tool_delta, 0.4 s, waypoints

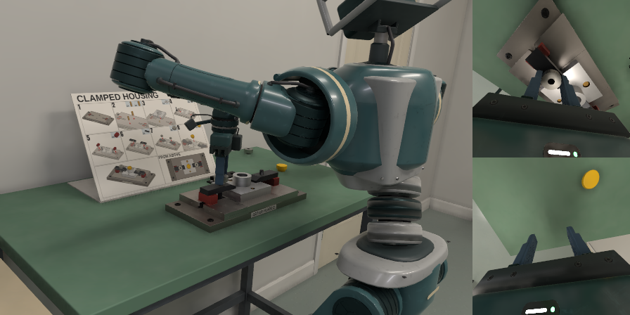R 321 301 1424, -1 100 0, -72 0 70, 60. L -16 338 1050, 0 100 0, 16 0 99, 35. Base. Camera 431, 2 26 97, 100 -7 0

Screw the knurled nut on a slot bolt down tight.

L500500500500500606487
